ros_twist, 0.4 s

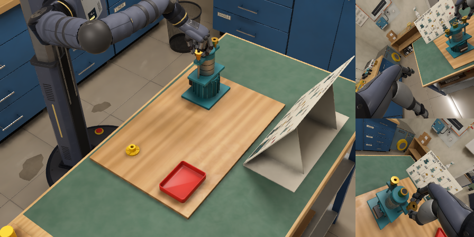R 545 -78 244, 0 0 -100, 99 12 0, 19, tips 16 30 124, 23 64 125, 7 65 125, -10 41 57, -21 40 52. L 392 327 331, 0 0 -100, -99 17 0, 96, tips 15 12 123, 21 -106 124, 4 -106 125, -13 -107 122, -28 -104 102. Base. Camera 908 -1399 1261, -23 68 -70, 96 29 -3

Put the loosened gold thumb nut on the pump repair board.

right_twist: {linear: {x: 0.001, y: 0.001, z: 0.002}, angular: {x: -0.01, y: 0.00, z: 0.01}}
right_gripper: {position: 0.004}
right_thumb: {thumb_x: -0.002, thumb_y: -0.013, thumb_z: 0.005}
right_index: {index_x: 0.002, index_y: 0.007, index_z: 0.002}
right_middle: {middle_x: 0.000, middle_y: 0.002, middle_z: 0.003}
right_ring: {ring_x: 0.000, ring_y: 0.003, ring_z: -0.002}
right_little: {little_x: 0.000, little_y: 0.000, little_z: 0.000}
left_twist: {linear: {x: 0.000, y: 0.000, z: 0.000}, angular: {x: 0.00, y: 0.00, z: 0.00}}
left_gripper: {position: 0.096}
left_thumb: {thumb_x: 0.000, thumb_y: 0.000, thumb_z: 0.000}
left_index: {index_x: 0.000, index_y: 0.000, index_z: 0.000}
left_middle: {middle_x: 0.000, middle_y: 0.000, middle_z: 0.000}
left_ring: {ring_x: 0.000, ring_y: 0.000, ring_z: 0.000}
left_little: {little_x: 0.000, little_y: 0.000, little_z: 0.000}
cmd_vel: {linear: {x: 0.000, y: 0.000}, angular: {z: 0.000}}
